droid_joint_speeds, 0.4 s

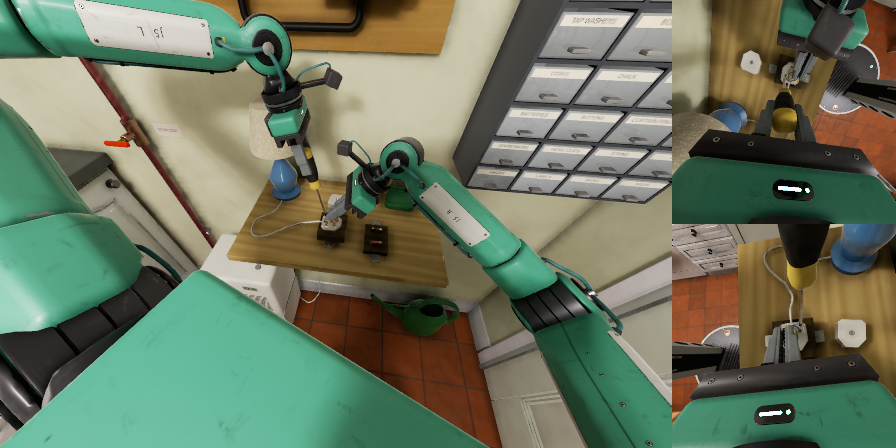R joints 66 -2 -63 91 -96 82 -30, 455 236 940, -26 59 -77, 91 41 0, 5. L joints -19 123 31 122 -54 69 158, 458 299 1056, 8 -20 -98, -90 -43 1, 28. Torso joints 542. Camera 122 41 1331, 58 32 -75, 49 -87 0

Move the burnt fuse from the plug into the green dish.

[-0.01, 0.16, 0.03, 0.12, -0.10, -0.05, 0.22, 1.00, 0.00, 0.00, 0.00, 0.00, 0.00, 0.00, 0.00, 1.00, 0.000]
